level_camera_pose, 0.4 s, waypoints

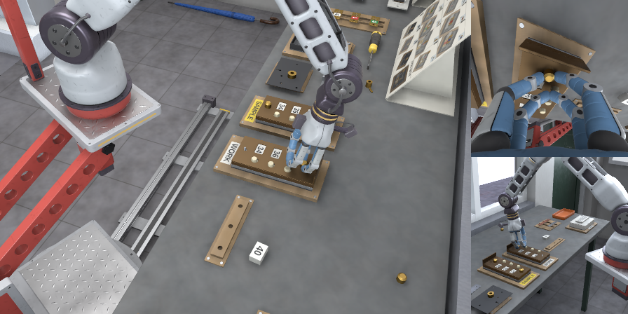R 156 773 724, -25 97 0, 1 1 -100, 14, tips 18 -15 146, 18 15 146, -18 5 146, -18 -6 146. Base. Camera 830, 1 72 69, 100 -1 0
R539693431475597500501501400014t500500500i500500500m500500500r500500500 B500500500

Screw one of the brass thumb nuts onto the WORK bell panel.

R539693432475597505483501401000t501516493i500479491m500478488r500523488
